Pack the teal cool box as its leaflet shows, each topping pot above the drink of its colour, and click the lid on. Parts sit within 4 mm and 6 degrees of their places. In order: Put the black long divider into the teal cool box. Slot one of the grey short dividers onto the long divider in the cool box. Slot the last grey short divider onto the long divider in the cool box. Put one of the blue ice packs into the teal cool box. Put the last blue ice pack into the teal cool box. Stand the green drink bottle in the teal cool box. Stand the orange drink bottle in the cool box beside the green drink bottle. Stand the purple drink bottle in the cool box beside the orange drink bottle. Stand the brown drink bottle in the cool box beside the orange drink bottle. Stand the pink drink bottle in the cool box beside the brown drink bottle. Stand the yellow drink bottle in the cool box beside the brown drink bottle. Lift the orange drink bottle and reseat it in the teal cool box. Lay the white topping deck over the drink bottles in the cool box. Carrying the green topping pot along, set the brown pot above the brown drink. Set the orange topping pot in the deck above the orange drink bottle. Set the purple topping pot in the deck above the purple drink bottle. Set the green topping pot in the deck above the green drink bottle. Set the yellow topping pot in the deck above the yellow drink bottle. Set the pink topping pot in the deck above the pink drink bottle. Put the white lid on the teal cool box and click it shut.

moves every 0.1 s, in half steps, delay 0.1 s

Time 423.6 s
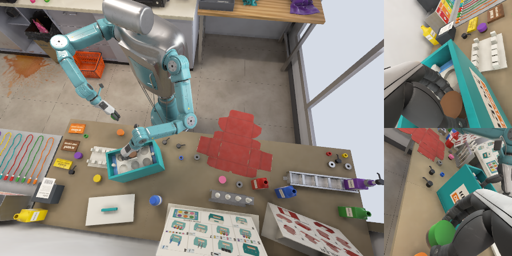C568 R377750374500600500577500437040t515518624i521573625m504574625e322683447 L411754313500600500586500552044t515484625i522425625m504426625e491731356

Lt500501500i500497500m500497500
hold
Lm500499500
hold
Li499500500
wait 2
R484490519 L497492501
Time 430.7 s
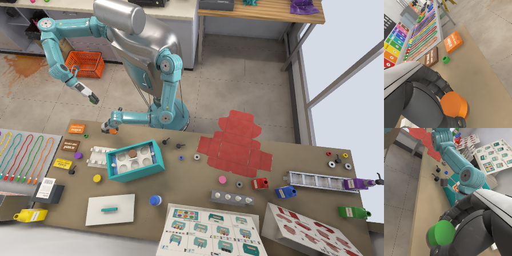C568 R346737396500600500579500439040t515518624i521573625m504574625e300679475 L363781362500600500599500515040t515481624i521426625m504426625e457745372

L498500499 B536454524
B539451526
B540449527
B541448527
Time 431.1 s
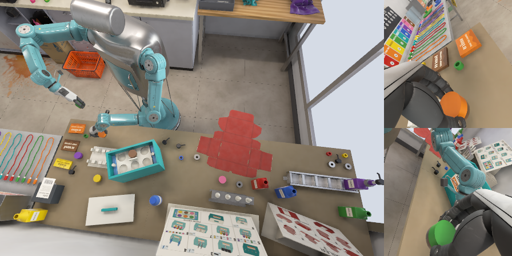C568 R323736388500600500584500446040t515518624i521573625m504574625e274679463 L342781354500600500597500523040t515481624i521426625m504426625e438745372

B540449527
B539451526
B536455524
B532459521
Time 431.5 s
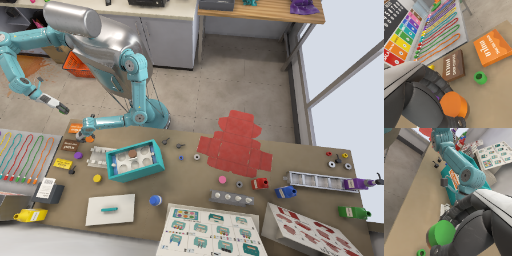C568 R301737377500600500588500453040t515518624i521573625m504574625e246679449 L323781346500600500595500531040t515481624i521426625m504426625e417745372

B527465518
B521472515
B515480511
B509489506
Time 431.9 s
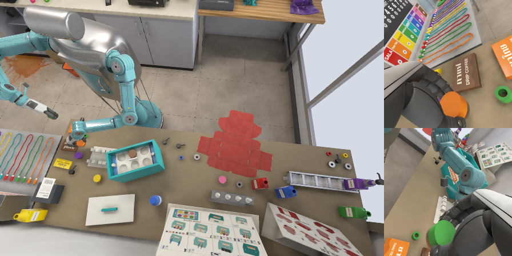C568 R288737370500600500591500458040t515518624i521573625m504574625e227679437 L311781339500600500593500536040t515481624i521426625m504426625e403745370

hold
hold
hold
hold
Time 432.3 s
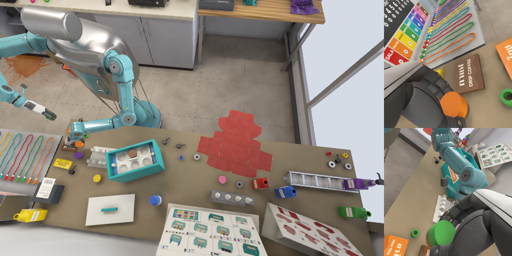C568 R286737368500600500591500458040t515518624i521573625m504574625e224679435 L310781338500600500593500536040t515481624i521426625m504426625e400745369

hold
hold
hold
L502472501
L503442499
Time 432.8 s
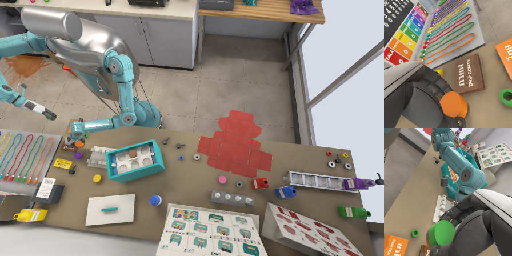C568 R287737369500600500591500458040t515518624i521573625m504574625e224679435 L310781338500600500593500536040t515481624i521426625m504426625e400745369

L510412498
L521398497
L540396496
L559404494
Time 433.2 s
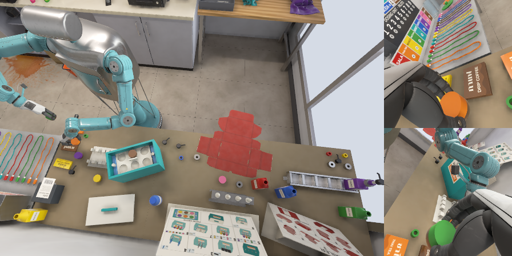C568 R286737369500600500591500458040t515518624i521573625m504574625e224679435 L312765338500600500593500536040t515481624i521426625m504426625e401741365

L581426491
L598446487
L608462485
L612468483
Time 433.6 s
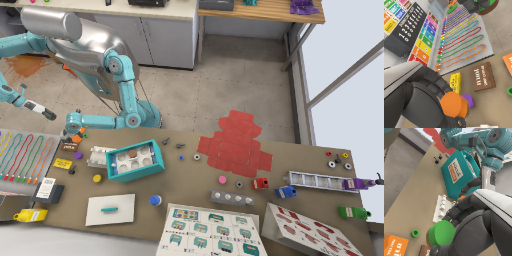C568 R286737369500600500591500458040t515518624i521573625m504574625e224679435 L328749336499600500593501536040t515481624i521426625m504426625e411736360

L612470478
L612470474
L610470468
L607470465
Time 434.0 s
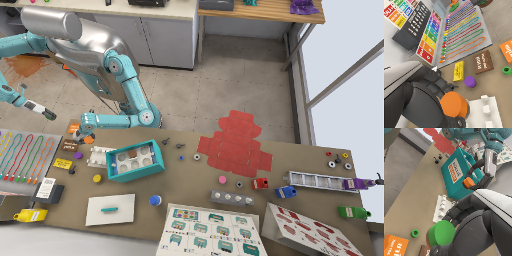C568 R286737369500600500591500458040t515518624i521573625m504574625e224679435 L351742332499600500593501536040t515481624i521426625m504426625e431731362

L605470461
L604468458
L604468454e552466517
L601468450
